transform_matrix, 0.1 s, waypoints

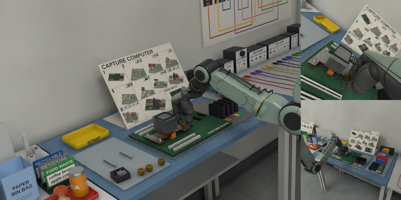R 638 78 854, 1 0 -100, 100 -7 1, 12, tips 21 34 149, 21 77 151, 8 54 85, -14 50 75. Base. Camera -389 1007 1493, 74 -56 -36, -63 -76 -11
matrix: 0.070 0.997 0.010 0.638 0.998 -0.070 -0.001 0.078 0.000 0.010 -1.000 0.854; gripper: 0.012; thumb: 0.021 0.034 0.149; index: 0.021 0.077 0.151; middle: 0.008 0.054 0.085; ring: -0.014 0.050 0.075
base: 0.000 0.000 0.000

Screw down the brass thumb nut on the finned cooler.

matrix: 0.071 0.997 0.001 0.638 0.997 -0.071 -0.001 0.078 -0.001 0.001 -1.000 0.854; thumb: 0.008 0.035 0.149; index: 0.033 0.075 0.150; middle: 0.008 0.054 0.083; ring: -0.014 0.050 0.074
